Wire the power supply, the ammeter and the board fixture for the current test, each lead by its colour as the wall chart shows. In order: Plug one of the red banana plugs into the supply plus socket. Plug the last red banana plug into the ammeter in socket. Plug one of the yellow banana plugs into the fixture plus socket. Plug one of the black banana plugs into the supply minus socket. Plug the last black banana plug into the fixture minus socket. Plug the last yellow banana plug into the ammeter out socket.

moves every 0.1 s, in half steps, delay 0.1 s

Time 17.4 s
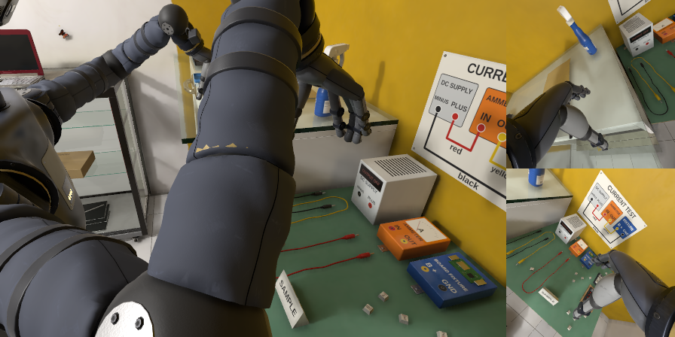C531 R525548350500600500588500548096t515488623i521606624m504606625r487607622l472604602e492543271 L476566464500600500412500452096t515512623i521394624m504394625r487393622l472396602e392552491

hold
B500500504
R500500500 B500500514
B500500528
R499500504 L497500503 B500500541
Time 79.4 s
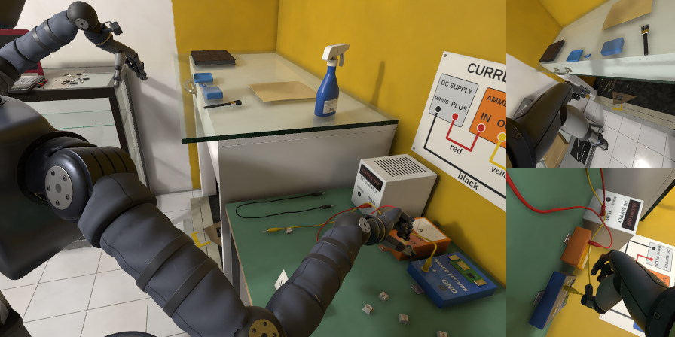C531 R598629376587545480521503598010t517529606i518565608m506544574r490540566l479539560e502599301 L399566497500600500454500411096t515512623i521394624m504394625r487393622l472396602e315552473

R441490595503480512500
R441494595501478512500
R442498592501476512500
R442502590503476512500e519502541
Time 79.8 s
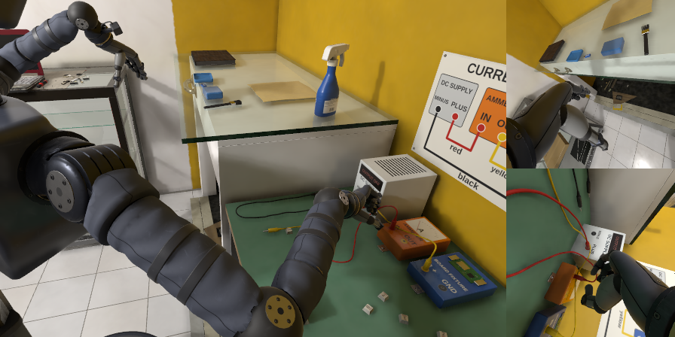C531 R584626399585552494505503600010t517528606i518565608m506544574r490540566l479539560e508594306 L399566497500600500454500411096t515512623i521394624m504394625r487393622l472396602e314552473

R442508592502478510500
R442514592500480510500
R451532578500480510500
R462552561500482508500
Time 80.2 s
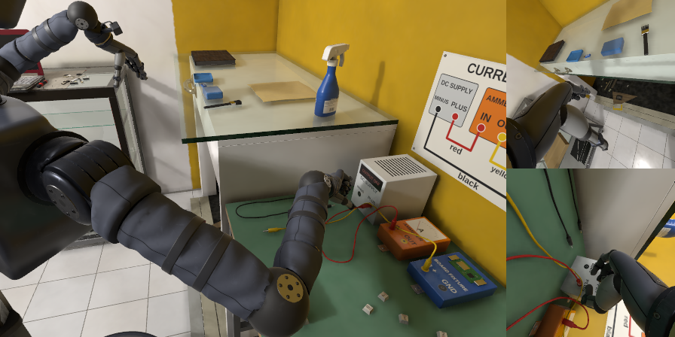C531 R571628420580559508488502599010t517528606i518565608m506544574r490540566l479539560e511598317 L399566497500600500454500411096t515512623i521394624m504394625r487393622l472396602e314552473

R477556538501490506500
R493548516501494504500
R498528502
hold
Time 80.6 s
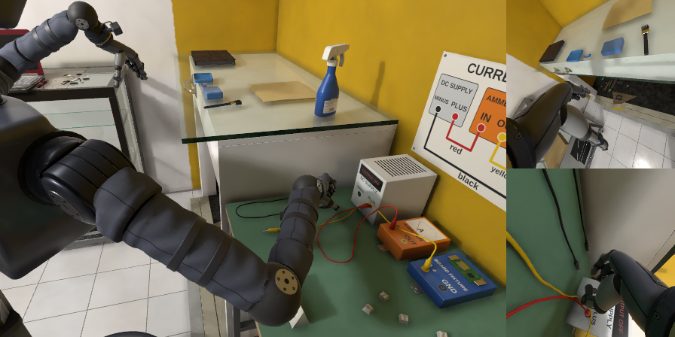C531 R565639430576563515479502598010t517528606i518565608m506544574r490540566l479539560e510604324 L399566497500600500454500411096t515512623i521394624m504394625r487393622l472396602e314552473

hold
R500500500
R500500502
R495494515502498500500
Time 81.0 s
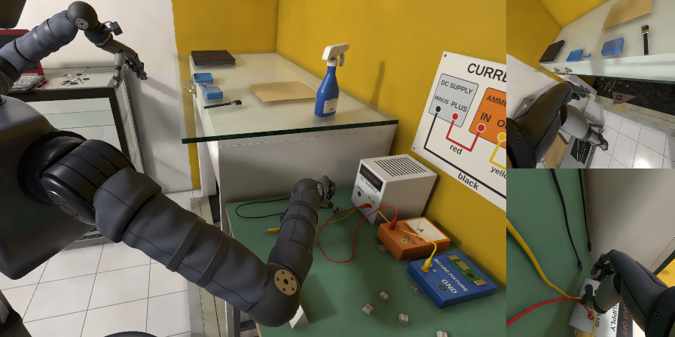C531 R565640430576563515479502598010t517528606i518565608m506544574r490540566l479539560e510605324 L399566497500600500454500411096t515512623i521394624m504394625r487393622l472396602e314552473

R490490531502496500500
R482494530502494500500
R478500519502494502500
R484500510
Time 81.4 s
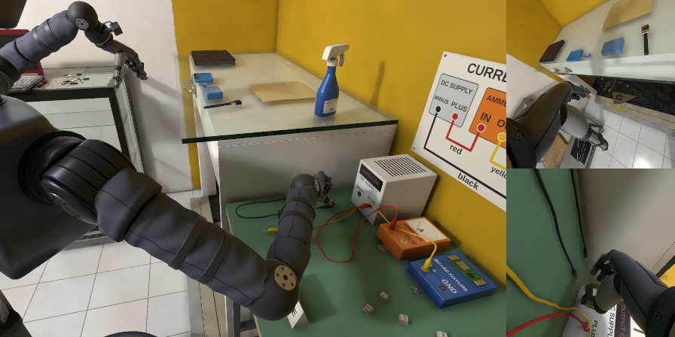C531 R562639435576563519476500597010t517528606i518565608m506544574r490540566l479539560e510606327 L399566497500600500454500411096t515512623i521394624m504394625r487393622l472396602e314552473

hold
hold
hold
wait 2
R500500498
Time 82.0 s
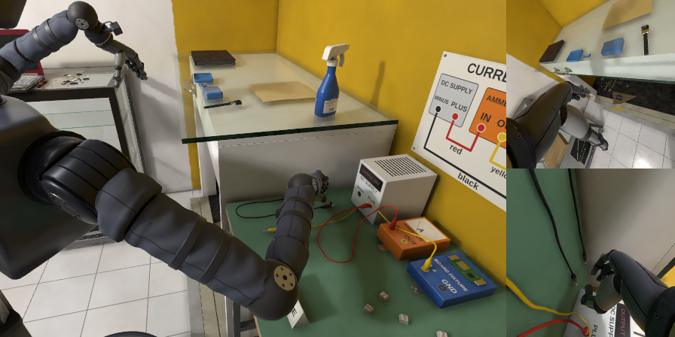C531 R561639436575563520475500597010t517528606i518565608m506544574r490540566l479539560e509606328 L399566497500600500454500411096t515512623i521394624m504394625r487393622l472396602e314552473

R500502498
hold
hold
hold
R506512501
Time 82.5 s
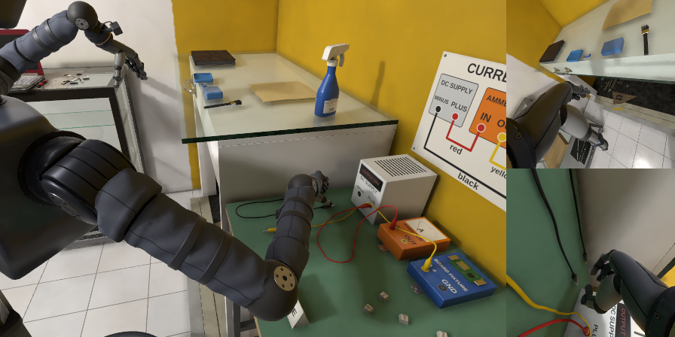C531 R561640436575563520475500597010t517528606i518565608m506544574r490540566l479539560e509607328 L399566497500600500454500411096t515512623i521394624m504394625r487393622l472396602e314552473

R513524503
R511530504498498498500
R507530503
R502528500500500500500
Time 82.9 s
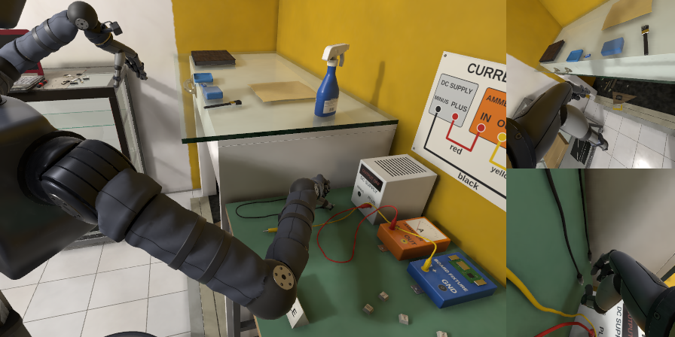C531 R563644437575563520474500597010t517528606i518565608m506544574r490540566l479539560e509608329 L399566497500600500454500411096t515512623i521394624m504394625r487393622l472396602e314552473

R500524500
R500518500
R500510500
hold
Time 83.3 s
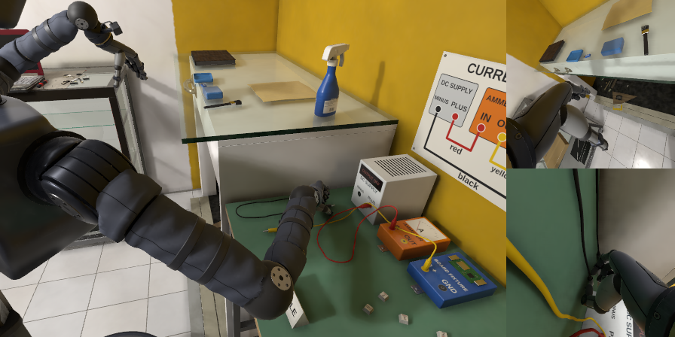C531 R563649437575563520474500597010t517528606i518565608m506544574r490540566l479539560e508610330 L399566497500600500454500411096t515512623i521394624m504394625r487393622l472396602e314552473

R500504498
Rt501501500
hold
Rt501504500i501496500
Rt501505500
Ri500495500
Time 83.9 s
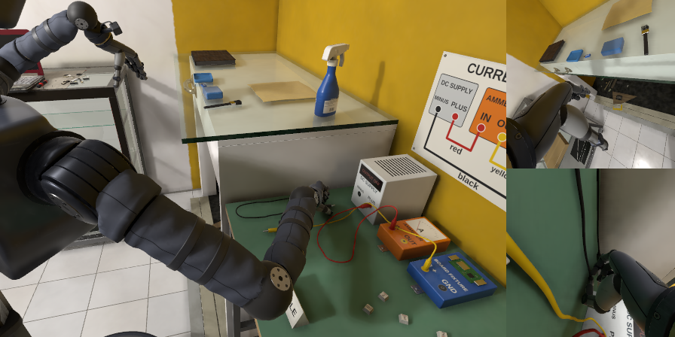C531 R563649437575563520474500597008t517531606i518564608m506544574r490540566l479539560e508610330 L399566497500600500454500411096t515512623i521394624m504394625r487393622l472396602e314552473

Ri500495500
Ri500495500
Rt500501500i501495500
Rt500502501i501495500
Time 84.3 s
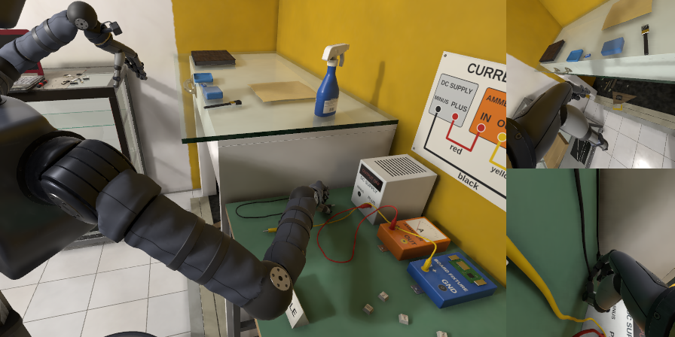C531 R563649437575563520474500597002t518534606i518559608m506544574r490540566l479539560e508610330 L399566497500600500454500411096t515512623i521394624m504394625r487393622l472396602e314552473

Rt500499500i500499499
Rt500502499i500497498m500500499r500500499l500500499
Rt501504497i501495497m500500497r500500497l500500497
Rt501505497l501500497
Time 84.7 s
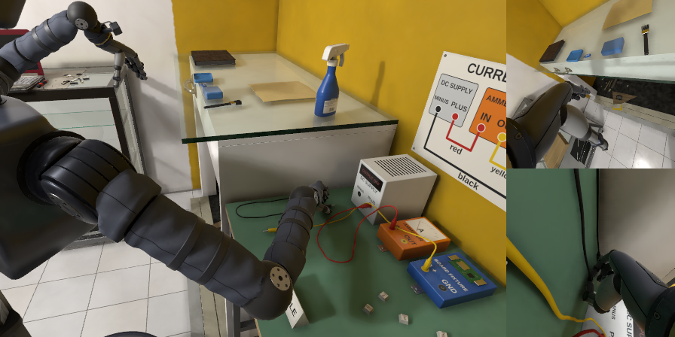C531 R563649437575563520474500597002t517534606i518558608m506544574r490540566l479539559e508610330 L399566497500600500454500411096t515512623i521394624m504394625r487393622l472396602e314552473

Rt501505498i501494498m500500497r500500497
Ri501494497m500500497r500500497l501501497
Rm500500497
Ri501493497m500500497r500500497l500500498
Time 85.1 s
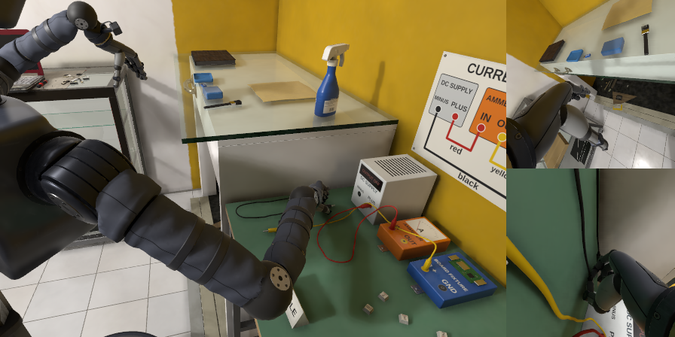C531 R563649437575563520474500597001t518535606i518558608m506544569r490540561l479540555e508610330 L399566497500600500454500411096t515512623i521394624m504394625r487393622l472396602e314552473

R502502498t501507497i502492496m500500497r500501497l500500498
R501484496t502513494i503487493m500500497l500501498
R501466496498500498500t502516491i503484490m500500497
R501454494485500497500t501512493i503488493r500501498l500501499
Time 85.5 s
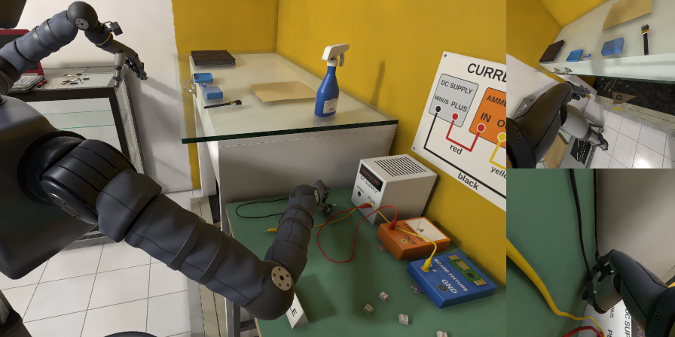C531 R563647436575563520474501597001t518535606i518557608m507544566r490541558l479540553e508609329 L399566497500600500454500411096t515512623i521394624m504394625r487393622l472396602e314552473

R500454490471500496500t500508496i501492496m500501498l500501499
R501456487458502493500l500501499
R505466487451502490500t501510495i500490494r499501499
R516478497449502491500t501512493i502489493
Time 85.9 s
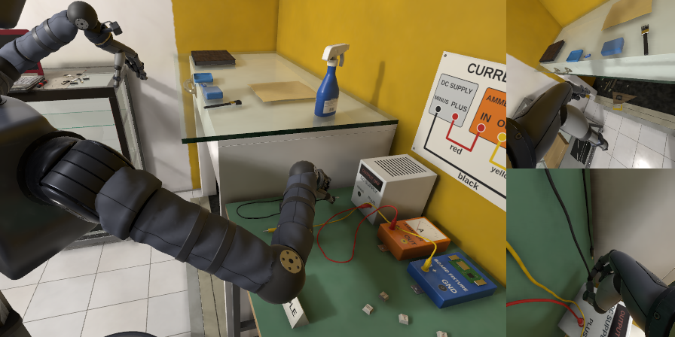C531 R564638433578562503476526593001t518535606i518557608m507545563r490542557l478542551e513602333 L399566497500600500454500411096t515512623i521394624m504394625r487393622l472396602e314552473

R526490507447504491500t502514492i503487492r499501499
R532500514447504491500t502515491i503486491
R534508515453504492500t502517490i504484490
R534510513468502495500
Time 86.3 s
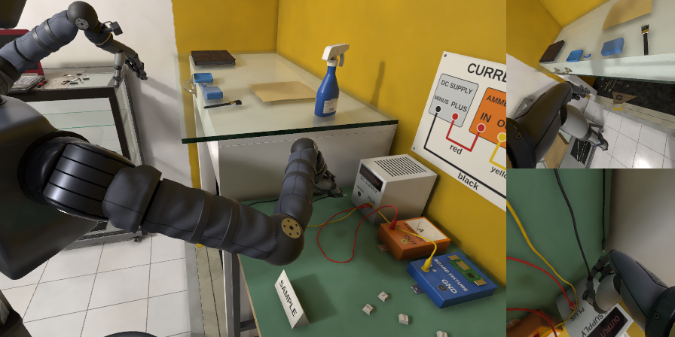C531 R570636434582553478481562576001t518535606i519557608m507545563r489542556l478542551e514600350 L399566497500600500454500411096t515512623i521394624m504394625r487393622l472396602e314552473

R533508511483500496500r500501500
R530508508493500497500
R526508507
R515504503t501515491i503486491m500500499
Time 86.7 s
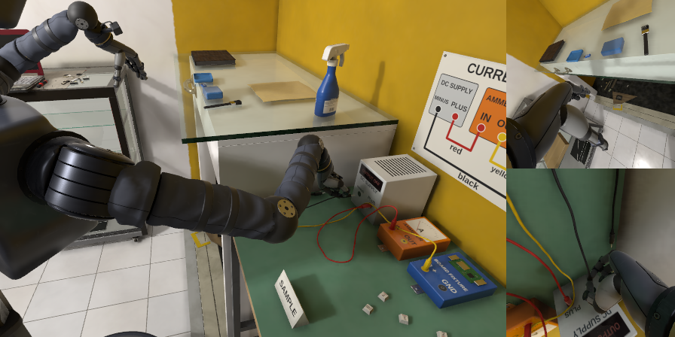C531 R577638435583548471483571568001t518535606i518557608m507545563r490543556l478542551e513598362 L399566497500600500454500411096t515512623i521394624m504394625r487393622l472396602e314552473

R504502501t501510494i502490494r500500499l500500499
Rt500508496i501493496
hold
hold
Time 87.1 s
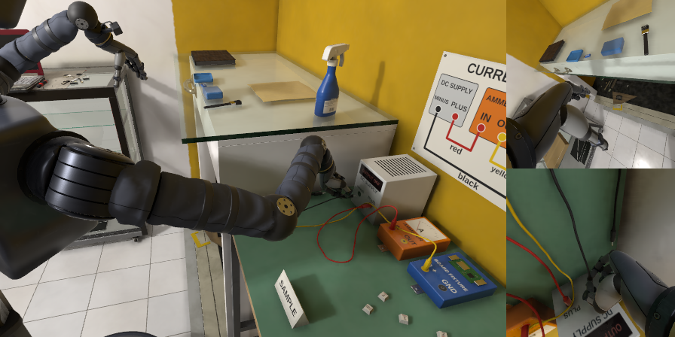C531 R578638436583548472483571568001t518535606i518557608m507545562r490543556l478542550e513598363 L399566497500600500454500411096t515512623i521394624m504394625r487393622l472396602e314552473

R502498502502496498500
R503496505502492498500
R505496505500494498500
R507498503
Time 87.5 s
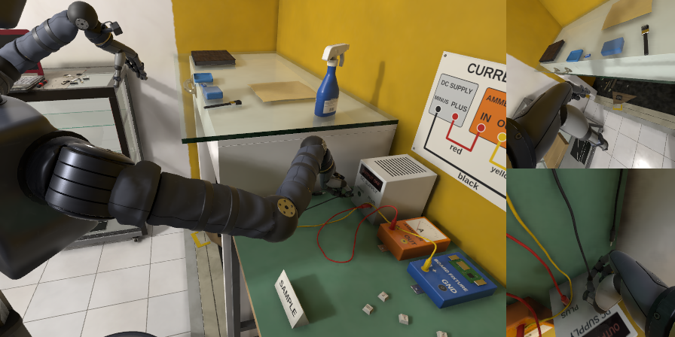C531 R579638437585547475481571568001t518535606i518557608m507545562r490543555l478542550e513598363 L399566497500600500454500411096t515512623i521394624m504394625r487393622l472396602e314552473

R509500502
R509500502
R506500501
hold
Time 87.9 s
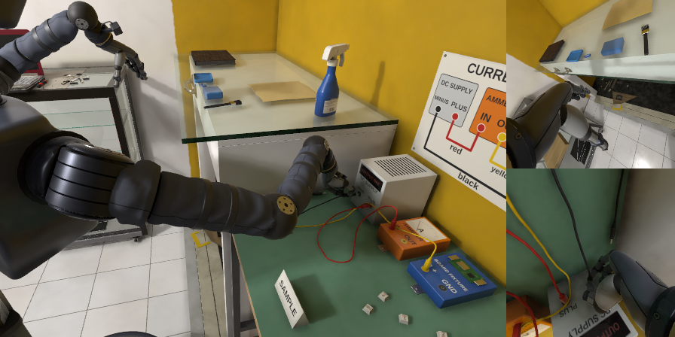C531 R581638437585546475481571568001t518535606i518557608m507545562r490543555l478542550e513598364 L399566497500600500454500411096t515512623i521394624m504394625r487393622l472396602e314552473

hold
R506500501
R513500501
R515498501i502492495l500500501
R515498501t501510495i502490495
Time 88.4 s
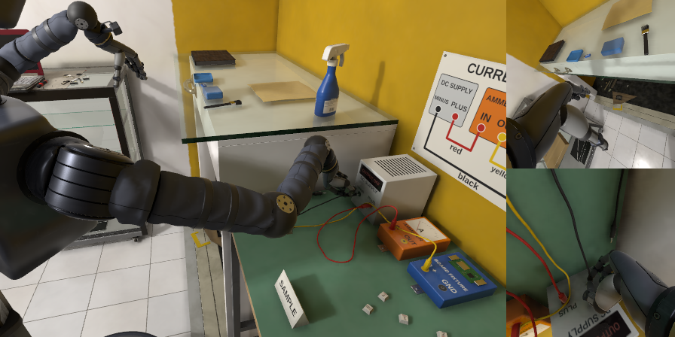C531 R582638437585546475481571568001t518535606i518557608m507545562r490543555l478542550e513597365 L399566497500600500454500411096t515512623i521394624m504394625r487393622l472396602e314552473

Rt501512494i502489494
Rt501513493i502487493
Rt501515492i503486492l501500500
R504500499t502517490i503485490
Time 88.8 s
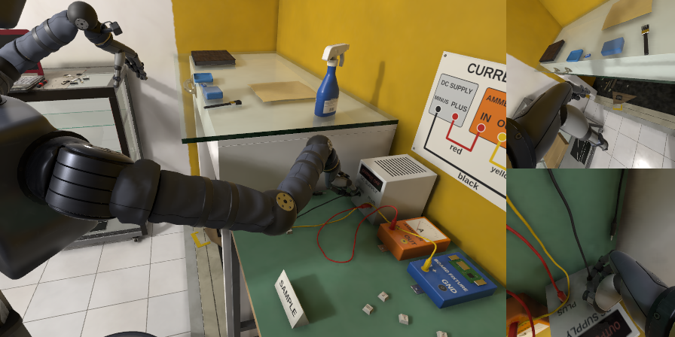C531 R583637438585546475481571568001t518535606i519557608m507545562r490543555l478542551e513597366 L399566497500600500454500411096t515512623i521394624m504394625r487393622l472396602e314552473

hold
hold
hold
R512498499i504484490
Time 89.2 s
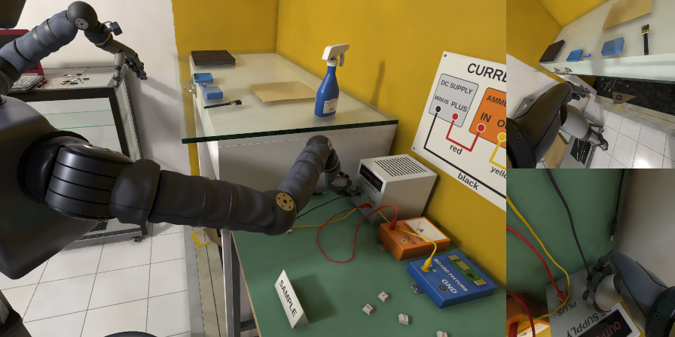C531 R583638438585546475481571568001t518535606i519557608m507545562r490543555l478542551e513597366 L399566497500600500454500411096t515512623i521394624m504394625r487393622l472396602e314552473

R519498502t502518489i504484489
R523498503
R525500501
hold
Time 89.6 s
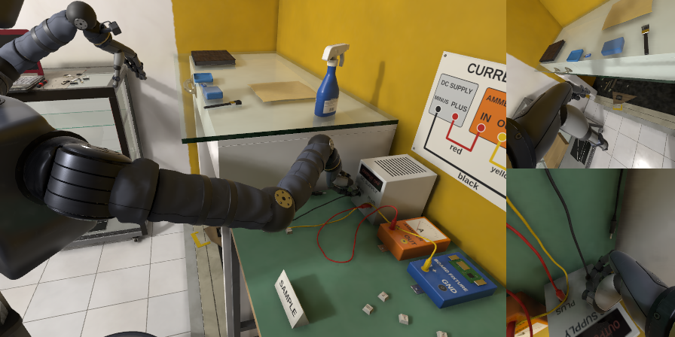C531 R585637438585547475481571568001t519535606i519557607m507545562r490543555l478542551e512596368 L398566497500600500454500411096t515512623i521394624m504394625r487393622l472396602e314552473

hold
R516502497
R513502495
hold
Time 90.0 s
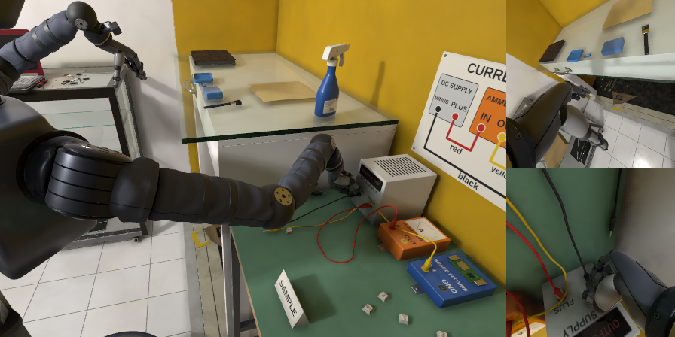C531 R586637439585547475481571568000t519535606i519557607m507545562r490543555l478542551e512596369 L398566497500600500454500411096t515512623i521394624m504394625r487393622l472396602e314552473

hold
R518502496
R522500497
R524500499
R526502496t500517490i503485492
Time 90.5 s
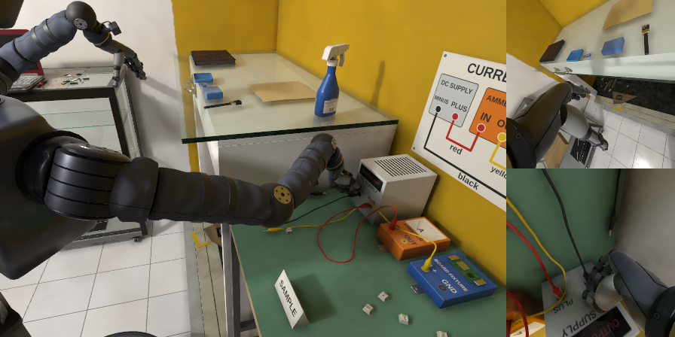C531 R586637439585547475481571568000t519535606i519557607m507545562r490543555l478542551e512595370 L398566497500600500454500411096t515512623i521394624m504394625r487393622l472396602e314552473

Rt501512494i502489495
Rt501509496i502491497m500500501r500500501
Rt500507497i501493498
Rt500505498i501495499m500500502r500499502l501499502
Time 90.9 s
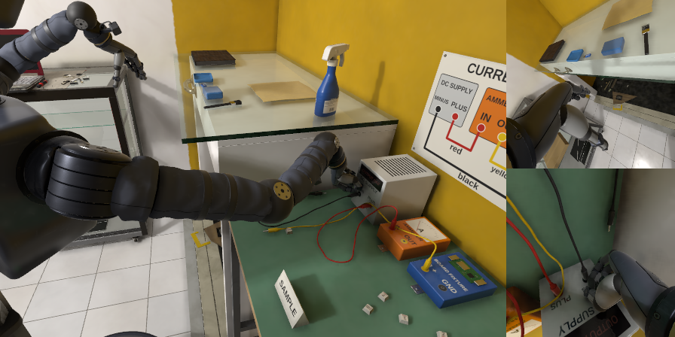C531 R588636440585546475481571568000t519541603i520551604m507545562r490543555l478542551e512594371 L398566497500600500454500411096t515512623i521394624m504394625r487393622l472396602e314552473

Rt499498502i499502503m500499511r500497510l501497509
Rt499500501i499500502m500499509r500498508l501498507
Rr500500502l500500502
R510510490t499498501i499503502r500500502l500500501
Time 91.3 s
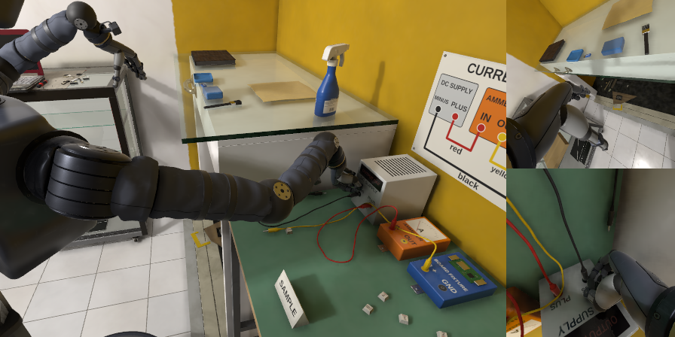C531 R588636440585546476481571568000t519540604i519551605m507543572r490540563l479539558e512594371 L398566497500600500454500411096t515512623i521394624m504394625r487393622l472396602e314552473

R508510490t499493503i499509502m500500502r500500502
R506510489t499490503i498513503
Rt499490503i498513503r500500502l500500501
Rt499491503i498510502r500500502
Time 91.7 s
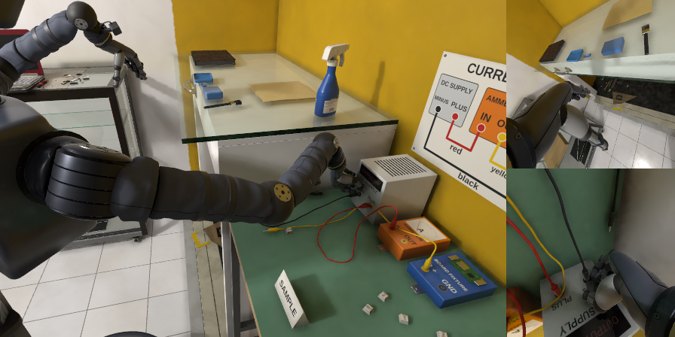C531 R588636439585546475481571568004t518533606i518561607m507543574r490540564l479539559e512595371 L399566497500600500454500411096t515512623i521394624m504394625r487393622l472396602e314552473

Rt499493501i500503500
Ri500501500r500500502
Rt498496500i500499500r500500502
Ri500498500
Rt498499500
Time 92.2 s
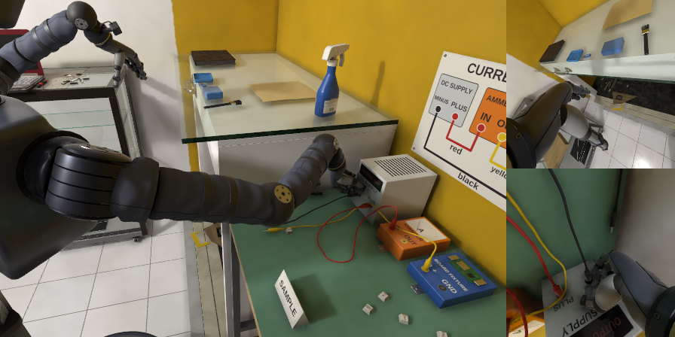C531 R588637439585546475481571568013t518527607i517567608m507543574r490540565l478539559e512595370 L399566497500600500453500411096t515512623i521394624m504394625r487393622l472396602e314552473

Rt498499499r500500502
Rt498500499
Rt498501499
R501506494500504502500r500500502
R492508491501506504500t499502500
R486510491499508504500t501501501
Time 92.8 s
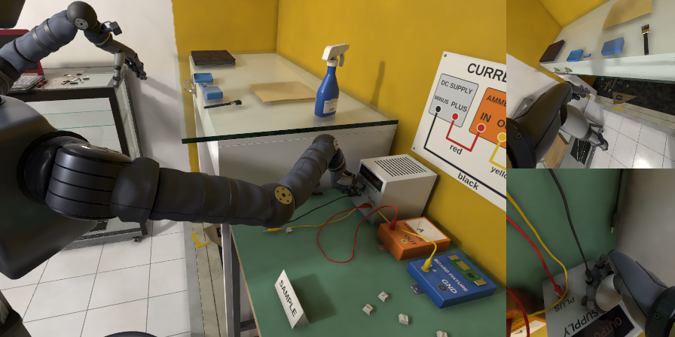C531 R587637438585546475482571568011t516527605i518565608m507543574r490540567l478539559e512595369 L399566497500600500454500411096t515512623i521394624m504394625r487393622l472396602e314552473

R482508494499506504500t501501501r500500499
R487504497500504502500
hold
R500500500t501500500
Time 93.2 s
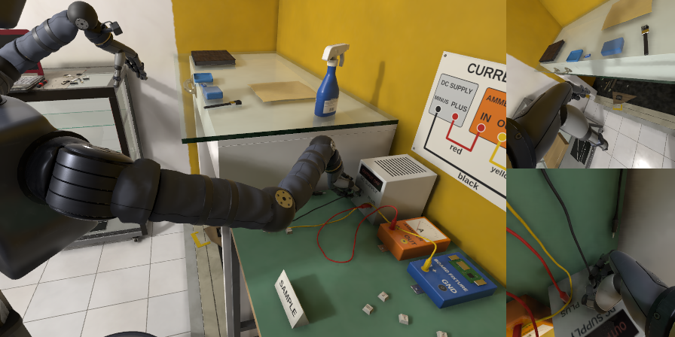C531 R585639437583548471483570569010t517528606i518565608m507543574r490540567l478539559e512597368 L399566497500600500453500411096t515512623i521394624m504394625r487393622l472396602e314552473

hold
hold
hold
R494498501
R492496502
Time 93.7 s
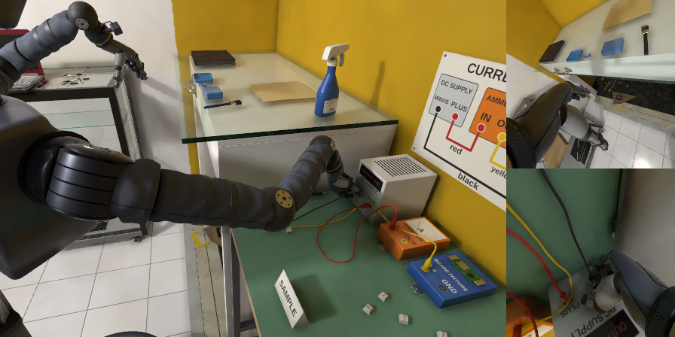C531 R585639437583548471483570569010t518529606i518565608m507543574r490540567l478539559e512596368 L399566497500600500454500411096t515512623i521394624m504394625r487393622l472396602e314552473

R494498501
L500500500
hold
hold
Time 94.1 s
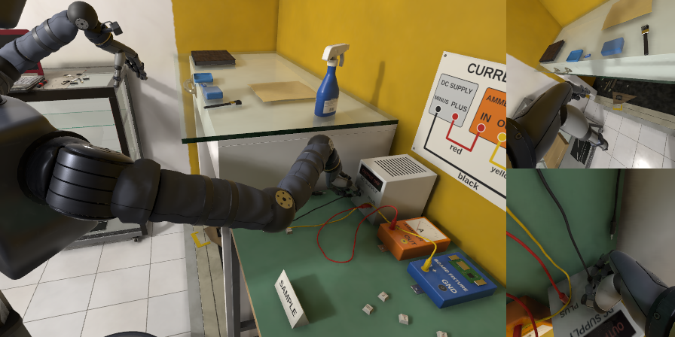C531 R583638437583548471483570569010t518529606i518565608m507543574r490540567l478539559e512597368 L399566497500600500454500411096t515512623i521394624m504394625r487393622l472396602e314552473

Rt500505500i501495500
hold
Ri501495500
Rt500502500i500495500
Rt500497500i500495500
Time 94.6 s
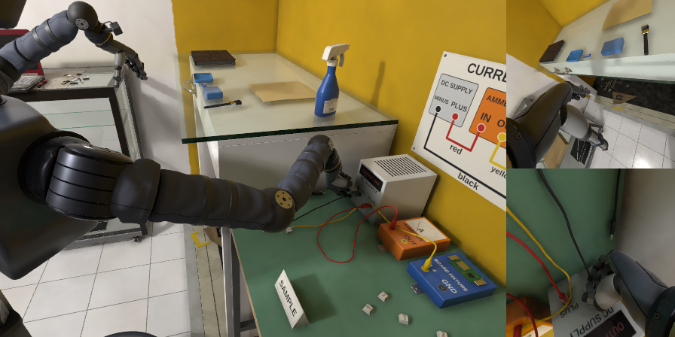C531 R583638437583548471483570569003t518533606i519559608m507543574r490540567l478539559e512597368 L399566497500600500454500411096t515512623i521394624m504394625r487393622l472396602e314552473

Ri501495500
Rt500506497i501495496m500500499r500500498l501500499
Rt501514493i502490492m500500497r500500497l501500497
Rt502519490i503486489r500500497
